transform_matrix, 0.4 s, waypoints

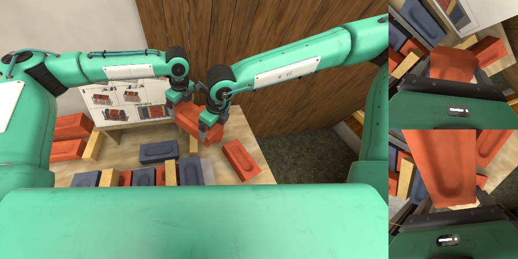R 410 -73 320, 0 0 -100, 74 -68 0, 102. L 519 45 316, 0 0 -100, 74 -68 0, 102. Base. Head -1 56. Camera 129 -2 739, 56 -1 -83, -1 -100 0
right matrix: 0.678 0.735 -0.002 0.410 0.735 -0.678 -0.002 -0.073 -0.003 0.000 -1.000 0.320; gripper: 0.102
left matrix: 0.677 0.736 0.002 0.519 0.736 -0.677 0.001 0.045 0.002 0.001 -1.000 0.316; gripper: 0.102
base: 0.000 0.000 0.000
head: -0.014 0.976

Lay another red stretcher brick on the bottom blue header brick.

right matrix: 0.331 0.944 -0.001 0.388 0.944 -0.331 0.005 0.025 0.004 -0.003 -1.000 0.297; gripper: 0.092
left matrix: 0.338 0.941 0.003 0.442 0.941 -0.338 -0.008 0.176 -0.006 0.005 -1.000 0.295; gripper: 0.092
